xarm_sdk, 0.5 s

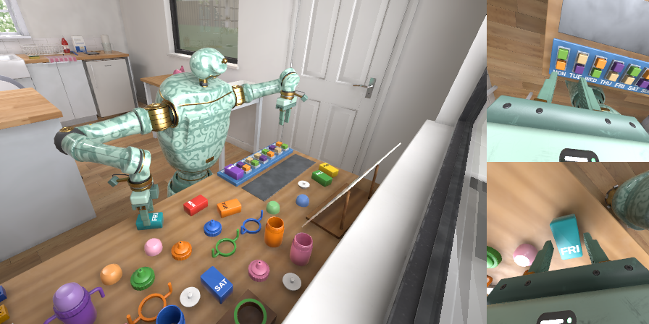R 388 -479 845, 0 0 -100, -77 64 0, 57. L 428 272 983, 1 0 -100, -3 -100 0, 39. Base. Camera 992 -730 1411, -54 66 -51, 76 65 4
right.set_servo_cartesian([387.9, -479.4, 844.5, -179.9, 0.2, -129.7])
right.set_gripper_position(441)
left.set_servo_cartesian([428.2, 272.3, 982.8, -179.8, -0.4, -1.9])
left.set_gripper_position(301)
base.move(0.0, 0.0, 0.0)

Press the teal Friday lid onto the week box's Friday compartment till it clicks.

right.set_servo_cartesian([388.0, -479.2, 822.8, -180.0, 0.1, -129.8])
right.set_gripper_position(263)
left.set_servo_cartesian([428.5, 272.5, 982.5, -179.8, -0.3, -1.9])
base.move(-0.2, 0.0, 0.0)
